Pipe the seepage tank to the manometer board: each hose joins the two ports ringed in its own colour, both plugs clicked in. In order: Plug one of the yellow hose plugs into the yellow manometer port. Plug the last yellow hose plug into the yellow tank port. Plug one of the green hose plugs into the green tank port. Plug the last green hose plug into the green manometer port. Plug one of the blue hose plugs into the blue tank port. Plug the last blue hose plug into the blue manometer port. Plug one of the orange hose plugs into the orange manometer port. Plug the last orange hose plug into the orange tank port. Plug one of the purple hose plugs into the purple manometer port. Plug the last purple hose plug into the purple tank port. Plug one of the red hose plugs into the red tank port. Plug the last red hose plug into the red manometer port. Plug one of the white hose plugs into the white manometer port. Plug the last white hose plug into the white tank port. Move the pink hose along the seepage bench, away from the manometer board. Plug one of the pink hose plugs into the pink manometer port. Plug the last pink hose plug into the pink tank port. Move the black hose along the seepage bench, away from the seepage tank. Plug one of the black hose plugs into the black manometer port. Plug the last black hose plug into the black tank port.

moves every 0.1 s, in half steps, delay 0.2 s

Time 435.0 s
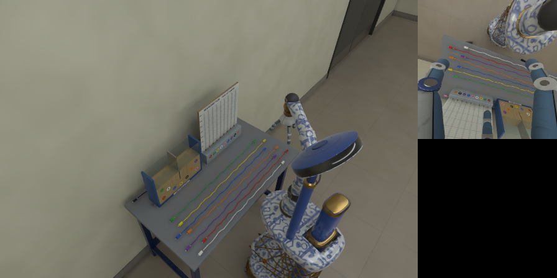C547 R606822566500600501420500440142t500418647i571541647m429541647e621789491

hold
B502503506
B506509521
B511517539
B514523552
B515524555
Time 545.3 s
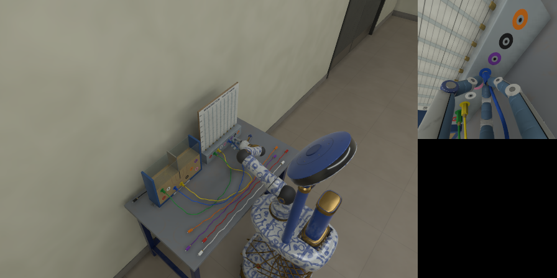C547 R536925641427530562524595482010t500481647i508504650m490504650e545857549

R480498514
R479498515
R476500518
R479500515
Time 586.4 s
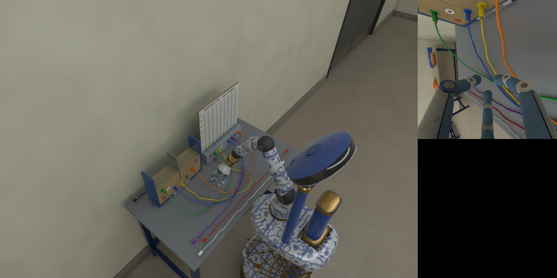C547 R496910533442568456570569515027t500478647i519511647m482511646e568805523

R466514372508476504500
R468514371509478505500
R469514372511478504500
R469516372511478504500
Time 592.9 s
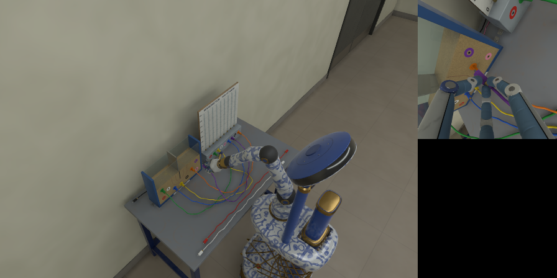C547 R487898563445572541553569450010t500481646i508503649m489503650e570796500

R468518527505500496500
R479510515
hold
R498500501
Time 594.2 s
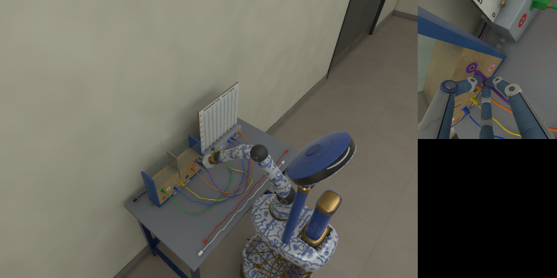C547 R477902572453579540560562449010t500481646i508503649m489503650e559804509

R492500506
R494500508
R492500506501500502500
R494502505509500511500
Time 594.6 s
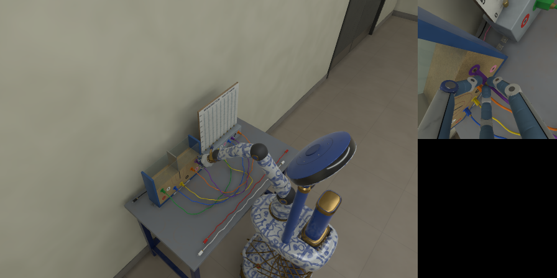C547 R476902574454579540560561448010t500481646i508503649m489504650e559805512

R497504503518500519500
R498502501522500523500
R498502501522500526500
R498500501523500528500e448526426
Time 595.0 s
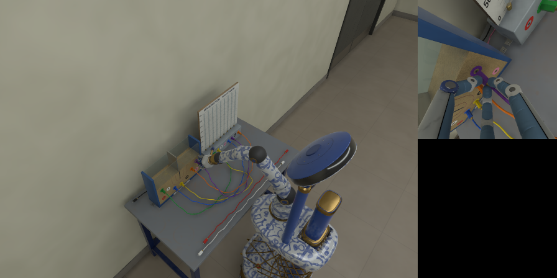C547 R476902574447572545555570453011t500481646i508505650m489506650e557805508

R497498503525500526500
R495498504525500526500
R497500505523500528500
R497502505523500528500
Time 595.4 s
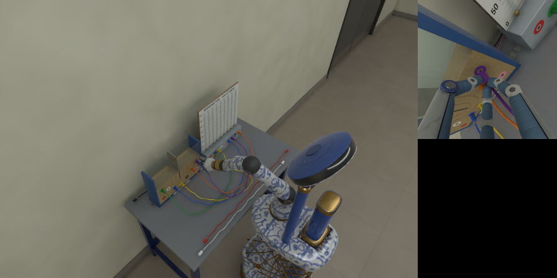C547 R476902573434551556539586467012t500481646i507506650m489506650e545811492

R495502507523502525500
R494500505518502519500
hold
R494498508505500506500
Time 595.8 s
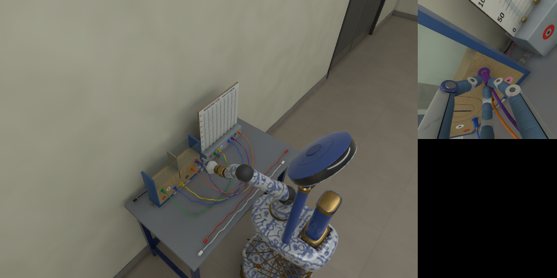C547 R476903573429534562526594479011t500481646i507506650m489506650e539818487

R494498508
hold
hold
R492494509
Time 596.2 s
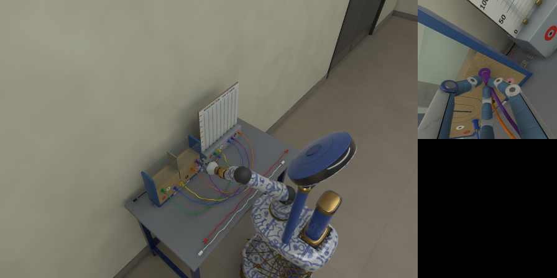C547 R476903573428530563523595481011t500481646i507506650m488506650e536821486

hold
R489494512
R486496514
R483496517
R479496518
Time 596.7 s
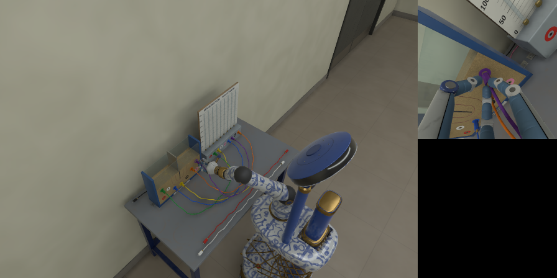C547 R476902574428530563523595481012t500481646i507506650m488506650e536821486

R477496519
R477498519
hold
R482498515
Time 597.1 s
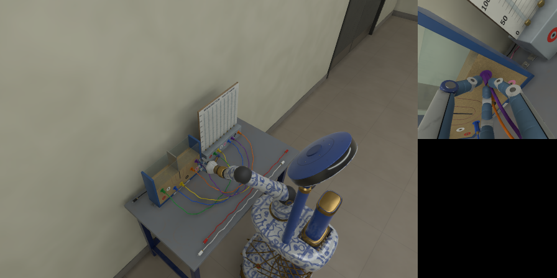C547 R475902575428530562524595481012t500481646i507506649m488505650e536821487

R488498510
R494498505
R497498503
R498498501
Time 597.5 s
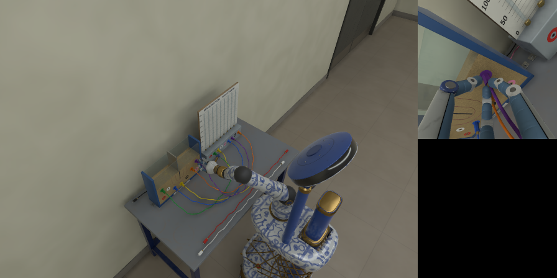C547 R475902575428530562523595481012t500481646i507506649m488505650e536821487

hold
hold
R512490490t500502500i508504496m497504495
R528482474500498500500t500498500i514507495m492507494
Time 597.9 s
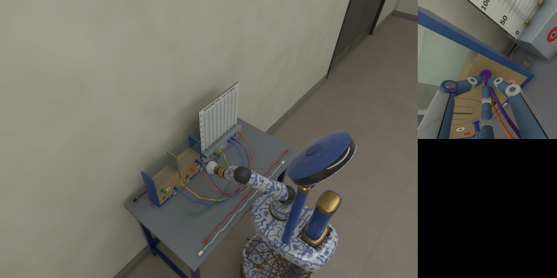C547 R476902574428530563523596481011t500481646i507505649m488505650e536821486

R541468458499494498500t500497500i517509496m490508495
R537458448497484497500i509504501m493504500
R519470448495470494500i502501502m498501502
R498488447492456491500i498499502
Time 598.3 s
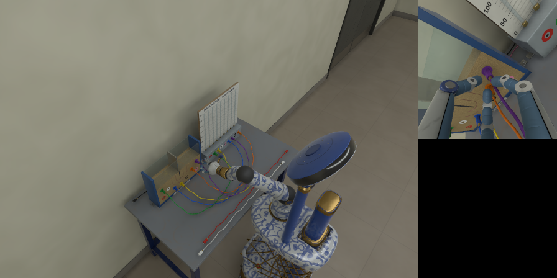C547 R481898568426530560524595482027t500479646i519511644m482511644e544812484

R485504450491450489500
R483510449488448489500
R486514449488448489500
R488516448488448489500
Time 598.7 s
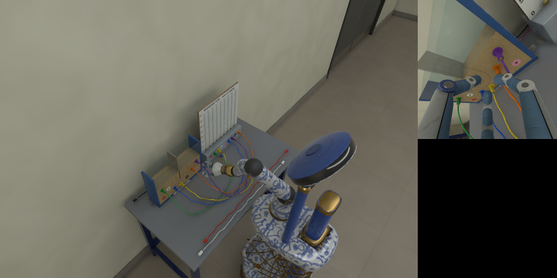C547 R481896557415537538534593485028t500479646i519511646m481511646e550807489

R488520445488446489500
R491522445488446489500
R494524437489448491500
R501526426491450489500
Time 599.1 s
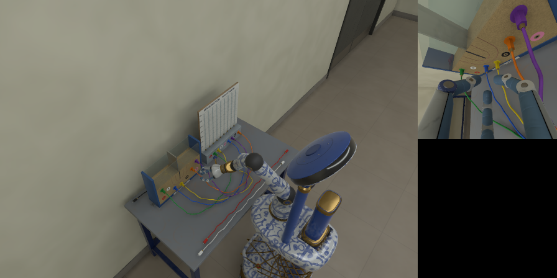C547 R478899545411545502545589493027t500479646i519511646m482511646e551807498

R514530405494452490500
R527530389501456492500
R532530379504460492500
R534528378506462492500e502494459
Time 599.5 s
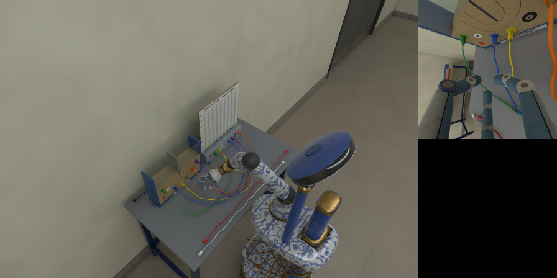C547 R478905528420551468552585506027t500479646i519511646m482511646e548810501

R534528378511466491500e507490450
R537526378515468493500e516484447
R538526380518470493500e523482447
R536526387519472492500e525484448
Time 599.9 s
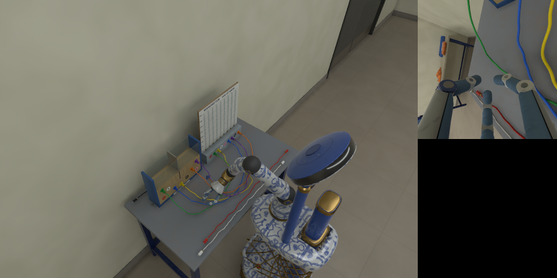C547 R486912502434557451553581524027t500479646i519511646m482511646e549808493

R526526400518474493500e517490452
R517530411515474493500
R504534424514478491500
R494536437510482494500
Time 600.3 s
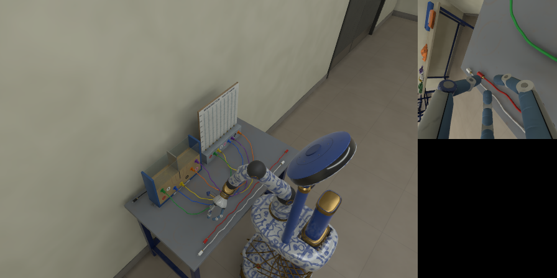C547 R493918477448567447549574546027t500479646i519511646m482511646e553805481

R490534454507488496500
R490528469505492496500
R494516484
R496506495
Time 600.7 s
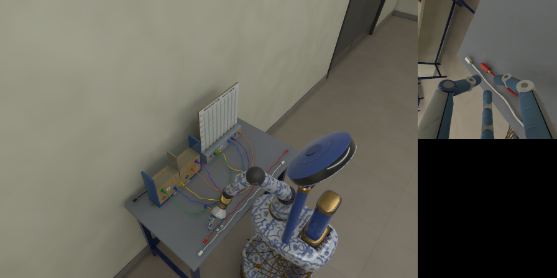C547 R492926463459574447545567559027t500479646i519511646m482511646e550809473

hold
R500500500
hold
hold
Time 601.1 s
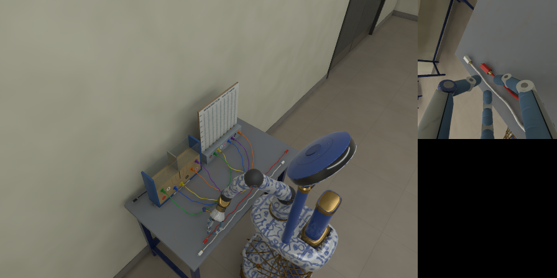C547 R492928461460575447545567559027t500479646i519511646m482511646e549810473

hold
R487514485
R476530471
R474540469
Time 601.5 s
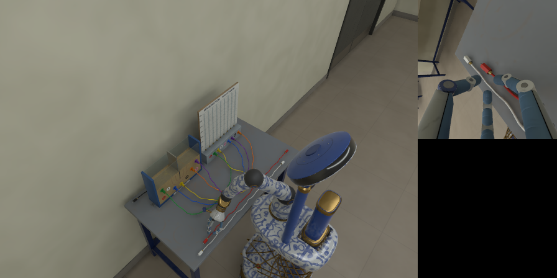C547 R492928461460574447545567559027t500479646i519511646m482511646e549810473

R481540477
R490534488
R496528493
R499516498
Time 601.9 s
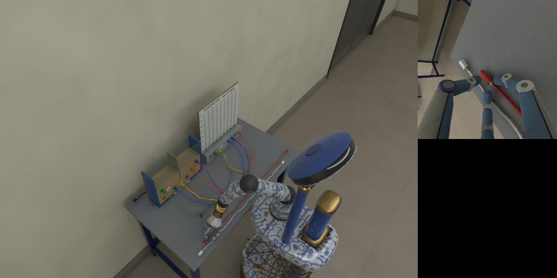C547 R487936455460575447545567559027t500479646i519511646m482511646e543816469

R500510500
Ri501505502m499504502
Ri501506502m499506502
Rt500502500i489498501m511497501
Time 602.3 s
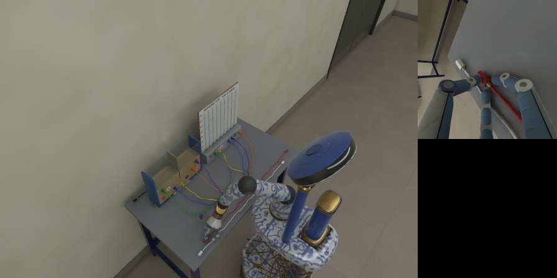C547 R487938455460574447545567559024t500479646i518506645m482507645e541819469

Ri483495497m517496498
Rm518499498
Ri489498496m522499493
Rm525500489
Ri488499495m523501489
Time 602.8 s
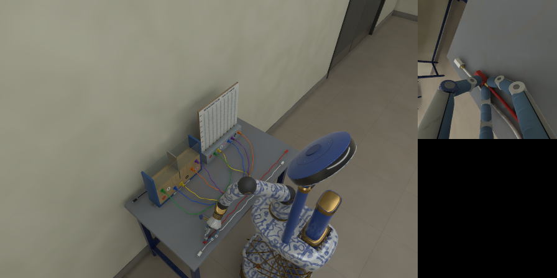C547 R487939455460574447545567559011t500480646i510502646m491502647e541819468

Rt500501500i486500495m521501490
hold
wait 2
R497484503e512490495
R492464506500504500500
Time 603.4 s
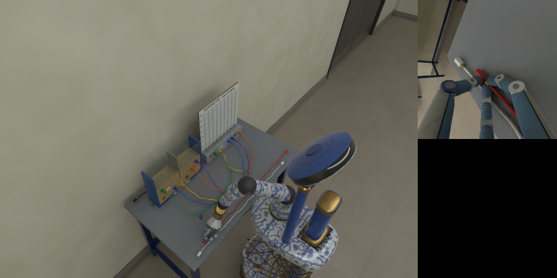C547 R487939455460574447545567559010t500481647i512502647m493501647e541819468

R482444515500514500500
R469434528502524499500
R457432542503534497500
R446432550503540497500
